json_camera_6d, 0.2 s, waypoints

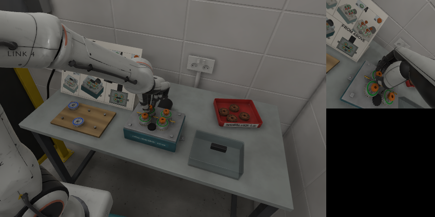R -59 -12 850, -3 69 72, 31 -68 66, 16, tips 21 46 176, 34 83 178, 9 84 178, -14 59 80, -31 59 73. Base. Camera 699, 4 -73 -68
{"arm": {"position": [-0.059, -0.012, 0.850], "rotation": [-0.950, -0.246, 0.191, 0.310, -0.680, 0.664], "gripper": 0.016, "thumb": [0.021, 0.046, 0.176], "index": [0.034, 0.083, 0.178], "middle": [0.009, 0.084, 0.178], "ring": [-0.014, 0.059, 0.080], "little": [-0.031, 0.059, 0.073]}, "base": [0.000, 0.000, 0.000]}

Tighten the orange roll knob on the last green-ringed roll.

{"arm": {"position": [-0.059, -0.012, 0.850], "rotation": [-0.917, -0.298, 0.266, 0.399, -0.656, 0.640], "gripper": 0.001, "thumb": [0.024, 0.073, 0.167], "index": [0.032, 0.071, 0.174], "middle": [0.008, 0.070, 0.172], "ring": [-0.015, 0.060, 0.080], "little": [-0.030, 0.059, 0.073]}, "base": [0.000, 0.000, 0.000]}
